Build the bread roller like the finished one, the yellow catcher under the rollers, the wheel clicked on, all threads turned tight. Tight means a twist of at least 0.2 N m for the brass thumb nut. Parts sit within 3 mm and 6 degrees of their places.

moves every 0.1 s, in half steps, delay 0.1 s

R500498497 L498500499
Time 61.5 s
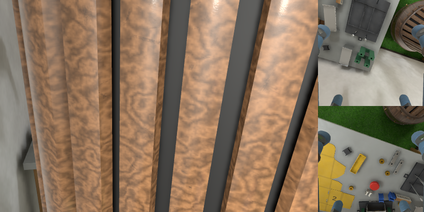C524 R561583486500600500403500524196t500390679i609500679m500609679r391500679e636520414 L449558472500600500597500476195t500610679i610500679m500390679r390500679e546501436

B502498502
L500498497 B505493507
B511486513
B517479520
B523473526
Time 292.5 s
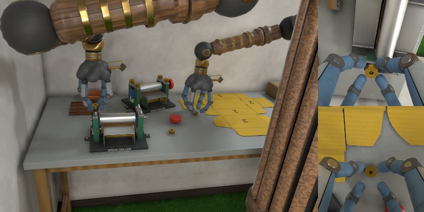C524 R554639554500600499448499414045t500468679i532500679m500532679r468500678e654540567 L445613493500600500597500476033t500526678i526500678m500474679r473500679e439529390

L503498500500402500500e510536500
L501498498500402500500
L501498498500402500500
L504498498500402500500e516546503
L504498498499402502500
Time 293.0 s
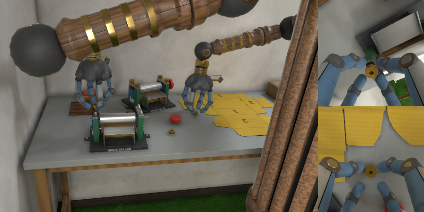C524 R554639554500600499448499414045t500468679i532500679m500532679r468500678e654540567 L445613493501600500577499564033t500526678i526500678m500474679r473500679e443541388

L504498498499402502500e516544508
L503498500499430502500
L503498500500472500500
hold
hold
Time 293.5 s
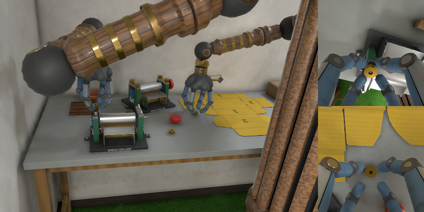C524 R554639554500600499448499414045t500468679i532500679m500532679r468500678e654539567 L445613493501600500528500596033t500526678i526500678m500474679r473500679e446547389

Lt500497500i497500500m500504500r504500500
Lt500496500i496500500m500505500r505500500
L501498498500506503500t500496500i496500500m500506500r505500500
L501498498500516503500t500496500i496500500m500506500r505500500
L503498500500548500500t500496500i496500500m500501499r505500500e486474504
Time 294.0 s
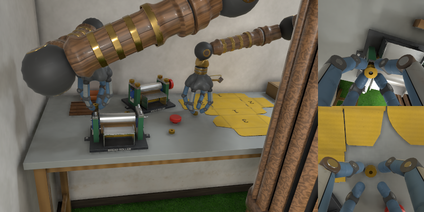C524 R554639554500600499448499414045t500468679i532500679m500532679r468500678e654539567 L445613493500600500533500594024t500522678i522500679m499478680r478500679e446547388

L503498500500582500500t500496500i495500500r500500499
L503498500500598500500t500501500i499500500m501503499r502500499e479454506
L501498498500600500500t500495497i492500496m501513495r511499495
L501498498500600500500t500489493i484500490m501522489r521499489e484456507
L503498500500600500500t500483490i477500485m501526484r527498484
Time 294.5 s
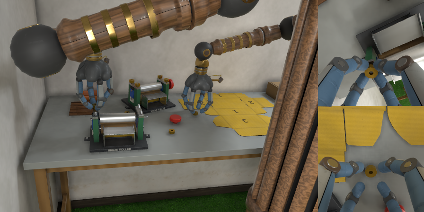C524 R554639554500600499448499414045t500468679i532500679m500532679r468500678e654540567 L445614493500600500594500535020t500520678i519500678m499480679r480501679e441535389

L503496500500598500500m500525485e484456510
L503496500501596498500i478500487
L503496500500596500500
L503496500500594500500i479500487e488462511
L503496500500594500500
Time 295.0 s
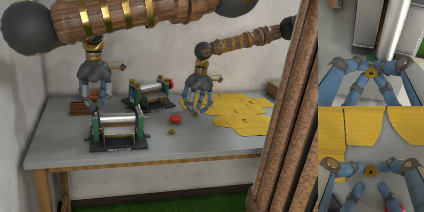C524 R554639554500600499448499414045t500468679i532500679m500532679r468500678e654540567 L445614493500600500584500446019t500519678i519500678m499481679r480501679e437524391

L503496500500594500500
L503496500500596500500e491468514
L503496500500596500500
L501496498500594500500
L501494498500594500500e494474513
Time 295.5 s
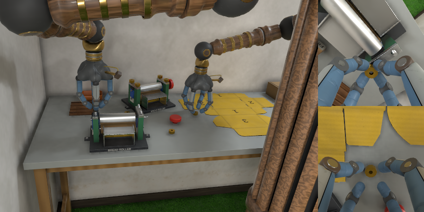C524 R554639554500600499448499414045t500468679i532500679m500532679r468500678e654539567 L445614493500600500509500400019t500519678i519501678m500481679r480501679e436515392

L502496501500596500500
L502496501500596500500e493470518
L503494500500594500500m498523486
L503494500500594500500
L503496500500594500500e496478515
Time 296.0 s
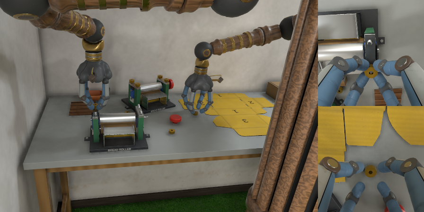C524 R554639554500600499448499414045t500468679i532500679m500532679r468500678e654539567 L445614493500600500427500431019t500520678i519501678m500481679r481501679e434508395

L503494500500596500500
L502494501502596501500e496474517
L502494501502594501500
L503494500500594500500
L502494501500596500500e497482516
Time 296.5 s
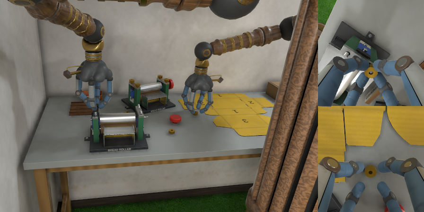C524 R554639554500600499448499414045t500468679i532500679m500532679r468500678e654540567 L445614493500600500401500515019t500519678i519501678m500481679r481501679e434502398

L503494500502596501500
L503494500502594501500e499482514
L503494500500594500500
L503494500500596500500e499482514
L503494500502596501500
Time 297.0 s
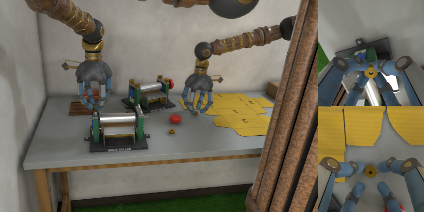C524 R554639554500600499448499414045t500468679i532500679m500532679r468500678e654540567 L445614493501600500451500587019t500519678i519500678m500481679r481501679e433496400

L503494500502594501500e499484517
L503494500500580500500i478501486m497524486
L503494500500544500500
hold
hold
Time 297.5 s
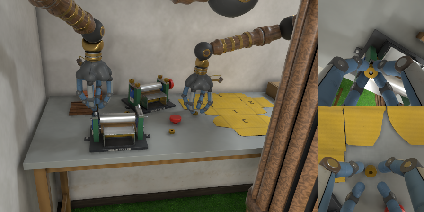C524 R554639554500600499448499414045t500468679i532500679m500532679r468500678e654539567 L445614493500600500505500600019t500519678i519500678m499481679r481501679e433493402

Lt500487493i481501489m498521488r521498488
L503494500502498501500t500494497i492500496m499509496r509499495
L503494500502494501500t500501500i501500500m500499500r499500500
L503494500500484500500t500501500i501500500
L503496500500452500500t500502499i501500499m500499499r499500499
L503498500500420500500t500502499i502500499m499499499r499500499e499514502
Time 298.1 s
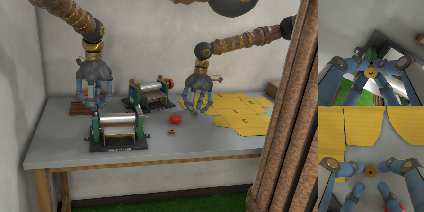C524 R554639554500600499448499414045t500468679i532500679m500532679r468500678e654539567 L445613493500600500494500600023t500521678i521500678m500478680r478500679e433494401

L504498498500408500500t500504500i504500500m499497499r496501500
L504498498500406500500t500504501i505499500m499495499r495501500
L503500497500406500500t500503501i505499501r496500500e501522496
L501498498500406500500t500502501i502500501m500498500
L503496500500406500500
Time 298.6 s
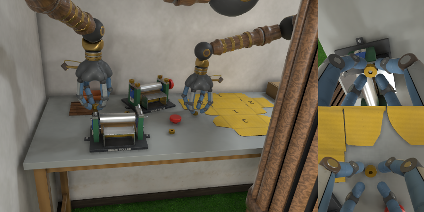C524 R554640554500600499448499414045t500468679i532500679m500532679r468500678e654541568 L445614493500600500419500559033t500525678i527500678m499473678r474501679e434499399

L503496500499404502500e498520499
L504500498500404500500m501501500
L503498497500406500500e500518500
L503500497500406500500
L503498500500406500500
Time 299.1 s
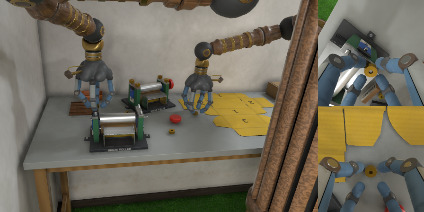C524 R554640554500600499449499414045t500468679i532500679m500532679r468500678e654540568 L445614493500600500404500473033t500526679i527500679m500473679r473500679e434504396

L503496500500406500500
L503498500500406500500e502522501
L503498500500406500500
L501498498500406500500
L504500498500406500500
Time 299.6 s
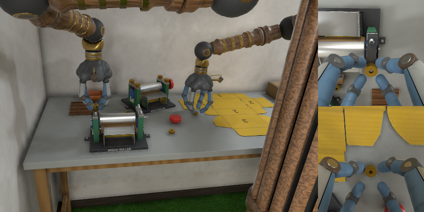C524 R554639554500600499448499414045t500468679i532500679m500532679r468500678e654540567 L445613493500600500462500408033t500526679i527500679m500473679r473500679e435511393

L503498500500406500500e503526500
L503498500500406500500
L501496498500404500500
L504498498500404500500e505532497
L503498500500406500500
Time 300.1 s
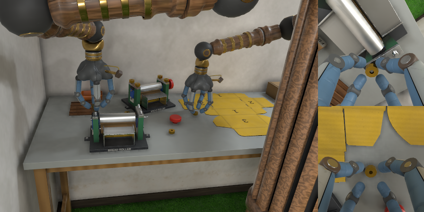C524 R554639554500600499448499414045t500468679i532500679m500532679r468500678e654540567 L445613493500600500550500413033t500526679i527500679m500473679r473500679e437519391

L501498498500406500500
L501498498500406500500e507534498
L504498498500404500500
L504498498500402500500e510538500
L503498500500402500500
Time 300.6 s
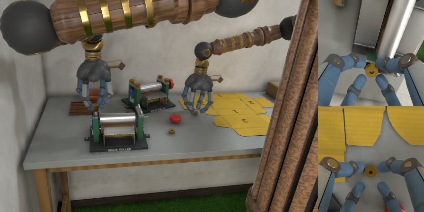C524 R554639554500600499448499414045t500468679i532500679m500532679r468500678e654540567 L445613493500600500599500486033t500526679i527500679m500473679r473500679e439529389

L503498500500402500500e512540502
L504500498500402500500
L501498498499402502500e513542503
L503498500499400502500
L503498500500400500500e515542507
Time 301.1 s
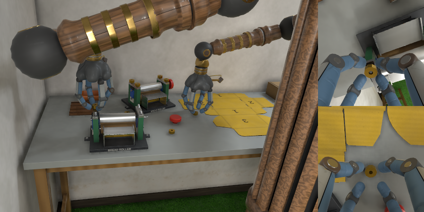C524 R554639554500600499448499414045t500468679i532500679m500532679r468500678e654539567 L445613493500600500569500572033t500526679i527500679m500473679r473500679e443541389

L504498498500420500500
L501498498500460503500
hold
L504498498500500500500
hold
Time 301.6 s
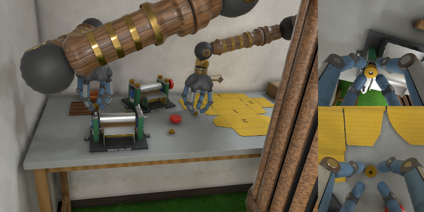C524 R554639554500600499448499414045t500468679i532500679m500532679r468500678e654540567 L445614493500600500529500596033t500526679i527500679m500473679r473500679e445546388

hold
Lt500495500i495500500m500504500r505500500
L501498498500502500500
L501498498500506500500t500495500i494500500m500505500r505500500
L503498500500516500500t500495500i494500500m500505500r505500500
L503498500500550500500t500500499i494500500m499500500r501500500e488474505
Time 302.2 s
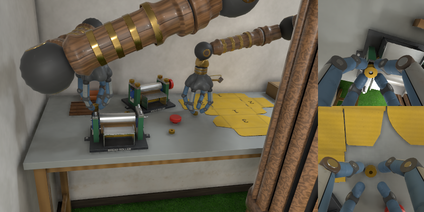C524 R554639554500600499448499414045t500468679i532500679m500532679r468500678e654540567 L445614493500600500533500594025t500521679i522500679m500477679r477500679e445545388

L503498500500582500500t500497498i494500497m500506497r506499497
L503498497502596501500t500490494i485500490m501515491r515499491e481454508
L503498497502600501500t500484491i478501485m501523486r524498486
L501496498500600500500t500484491i476501485m501524486r525498485
L501494498500600500500i477502486r524497486e484458513
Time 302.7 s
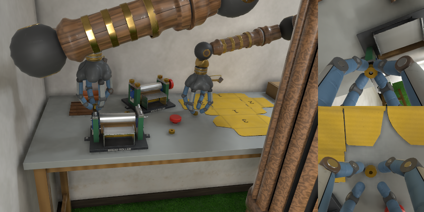C524 R554639554500600499448499414045t500468679i532500679m500532679r468500678e654540567 L445614493500600500591500542020t500519678i519499678m499479678r479502678e441534389

L501494498500598500500m502522487r524496486
L501494498502598501500e487458510
L501494498502598501500
L501494498500596500500e489462514
L500494500500596500500
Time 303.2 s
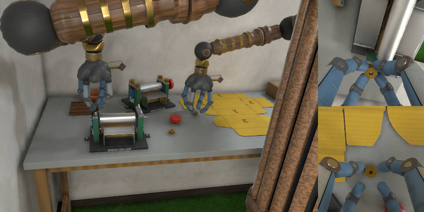C524 R554639554500600499448499414045t500468679i532500679m500532679r468500678e654539567 L445614493500600500587500451020t500519678i519499678m499480678r479502678e437523390

L500494500500596500500i477503486m503522487r524495486e490466515
L502494501502594501500
L502494501502594501500e493470512
L502494501500594500500
L502494501500594500500e493472515
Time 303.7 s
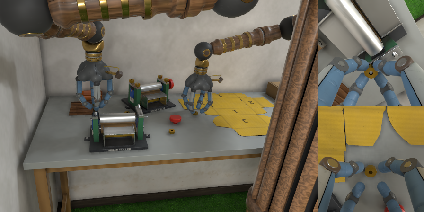C524 R554639554500600499448499414045t500468679i532500679m500532679r468500678e654539567 L445614493500600500515500401020t500519678i519500678m500480678r480501678e435514393

L502494501502594501500
L502494501502596501500e494472516
L502494501500596500500i477504486r523494486
L503494503500594500500
L503494503502594501500e496476515
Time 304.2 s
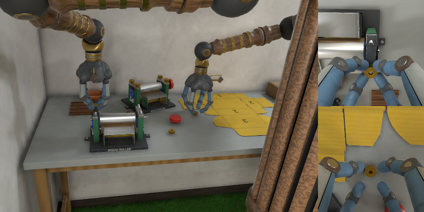C524 R554639554500600499448499414045t500468679i532500679m500532679r468500678e654539567 L445614493500600500432500427020t500519678i519500678m500480678r480501678e434507395

L504494501502596501500
L504494501500596500500
L504494501500594500500e496478517
L504494501500594500500
L504494501500594500500
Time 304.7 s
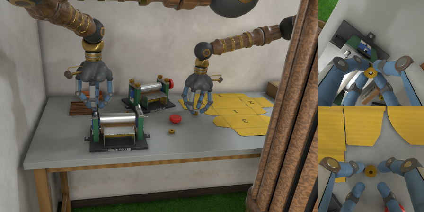C524 R554639554500600499448499414045t500468679i532500679m500532679r468500678e654539567 L445614493500600500400500508020t500519678i520501678m501480678r480500678e434500398

L503494500501594498500e498480512
L503494500501596498500
L504494501502596501500
L503492500502594501500e500484510
L503492500500594500500i476503485m500522487r523496486e499482514
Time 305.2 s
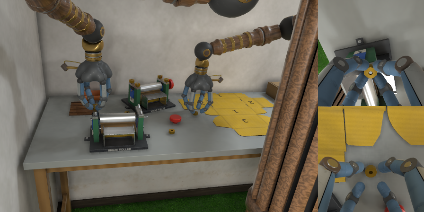C524 R554639554500600499448499414045t500468679i532500679m500532679r468500678e654540567 L445614493500600500445500584020t500519678i520501678m501479678r480500678e433496400

L503494500500594500500e499484514
L503494500500576500500
L504492498500538500500
L503494500500510500500
hold
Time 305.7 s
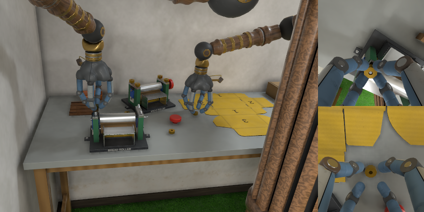C524 R554639554500600499448499414045t500468679i532500679m500532679r468500678e654540567 L445614493500600500504500600020t500519678i519500678m501479678r480500678e433493402

hold
Lt500492496i486502493m500513494r513498493
Lt500499500i499500500m500501500r501500500
L503494497502494501500t500501500i501500500m500499500r499500500
L503494497502484501500t500501499i501500499m500499499r499500499
L504496498500454500500t500502499i501500499m500499499r499500499
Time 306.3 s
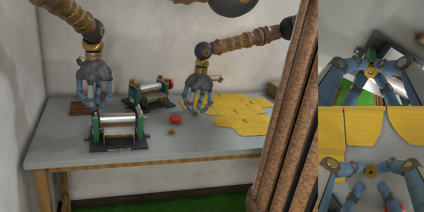C524 R554639554500600499448499414045t500468679i532500679m500532679r468500678e654540567 L445614493500600500499500600025t500521678i522500679m501477679r478500679e433493401

L503496500500422500500t500502499i502500499m500498499r498500499e499514502
L501498498500406500500t500503500i502500499m500498499r497500500
L503498497500404500500t500502500e499518494
L504500498500406500500t500502501i503500501m500499501
L503498500500406500500t500502501m499499501r499500501e500520497
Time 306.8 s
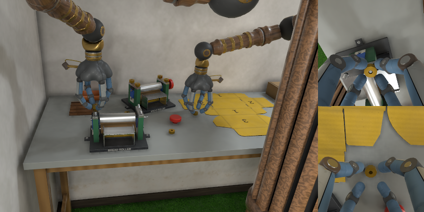C524 R554639554500600499448499414045t500468679i532500679m500532679r468500678e654540567 L445613493500600500425500566030t500524678i525500678m501474678r475500678e433497399

L503498500500406500500t500502501r499500501
L504498498500406500500
L501496498500406500500e497518500
L501498498500406500500t500501500
L501498498500406500500
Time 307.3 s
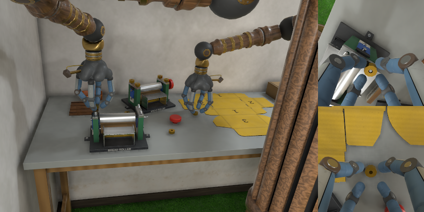C524 R554639554500600499448499414045t500468679i532500679m500532679r468500678e654539567 L445613493500600500402500482033t500526679i526500679m500474678r474500679e434502397

L504500498500406500500e501528498
L503498500500406500500
L503498500500406500500e501524498
L504498498500406500500
L504498498500406500500
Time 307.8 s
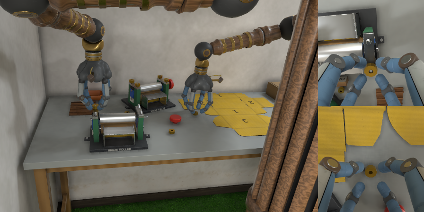C524 R554640554500600499448499414045t500468679i532500679m500532679r468500678e654540567 L445613493500600500453500412033t500527679i526500679m500474678r474500679e435509394

L503498500500406500500e503526497
L501498498500406500500
L503498500500406500500
L503498500500406500500e504530498
L503498500500404500500
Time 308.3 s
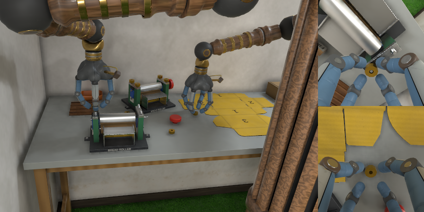C524 R554639554500600499448499414045t500468679i532500679m500532679r468500678e654540567 L445613493500600500540500409033t500527679i526500679m500474678r474500679e436517392

L503498497500404500500e505530497
L503498497500406500500
L501496498500406500500
L503498500500404500500e508536499
L503498500500404500500
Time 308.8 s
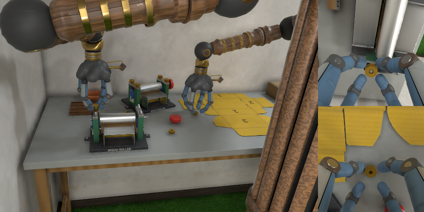C524 R554639554500600499448499414045t500468679i532500679m500532679r468500678e654539567 L445613493500600500597500476033t500527679i526500679m500474678r474500679e438526390

L503498500500402500500e510538500
L504498498500400500500
L504498498499402502500e512540502
L503498500499402502500
L503498500500402500500e514544501
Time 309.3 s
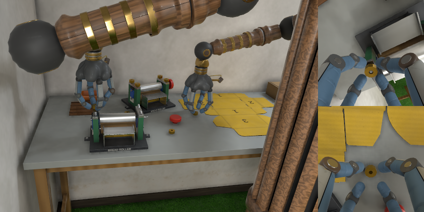C524 R554639554500600499448499414045t500468679i532500679m500532679r468500678e654539567 L445613493500600500576500565033t500527679i526500679m500474678r474500679e442538389

L501500498502402501500
L501498498499420502500e512534505
L504498498499460502500
L504498498500490500500
L503498500
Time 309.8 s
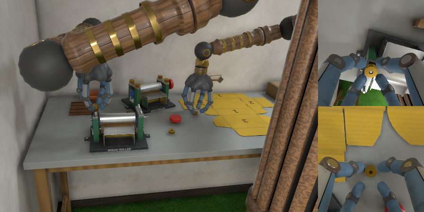C524 R554639554500600499448499414045t500468679i532500679m500532679r468500678e654539567 L445614493500600500530500595033t500527679i526500679m500474678r474500679e445545388

hold
Lt500496500i495500500m500504500r505500500
hold
L504498498500502500500t500496500i494500499m500504500r506500499
L504498498500508500500t500496500i494500499m500505500r506500499
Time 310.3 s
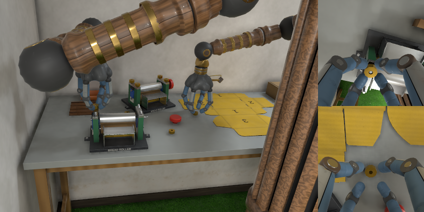C524 R554639554500600499448499414045t500468679i532500679m500532679r468500678e654539567 L445613493501600500531500595026t500523679i522500679m500477679r478500679e445545388

L501498498500528503500t500496500i498500500r505500500
L503498500500564503500t500496500i500499500m500499500r500499500e485468506
L503498500500590500500t500498499i495500498m501504498r505499498
L501498498500598500500t500491495i484500491m501516492r516499491e482456506
L501498498500598500500t500485490i474501484m501526485r526499484
